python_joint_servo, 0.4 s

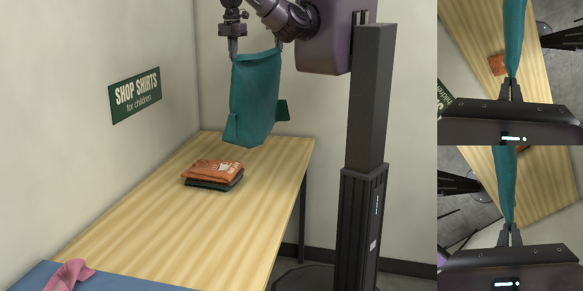R joints 145 37 -123 123 -70 37 80, 390 -150 1302, 0 -1 -100, 100 0 0, 5. L joints 143 39 -120 123 -73 36 79, 389 149 1303, -1 -1 -100, -100 1 1, 3. Torso joints 938. Base. Camera -724 1365 1539, 66 -66 -35, -72 -70 -4
right.servo_j([2.538, 0.643, -2.147, 2.153, -1.226, 0.651, 1.395])
right.gripper.move(0.005)
left.servo_j([2.489, 0.673, -2.086, 2.148, -1.277, 0.637, 1.379])
left.gripper.move(0.003)
torso.move(0.938)
base.move(0.000, 0.000, 0.000)

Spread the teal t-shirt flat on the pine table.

right.servo_j([2.542, 0.639, -2.135, 2.164, -1.226, 0.654, 1.412])
right.gripper.move(0.007)
left.servo_j([2.498, 0.692, -2.086, 2.166, -1.281, 0.636, 1.381])
left.gripper.move(0.000)
base.move(-0.013, 0.014, 0.021)
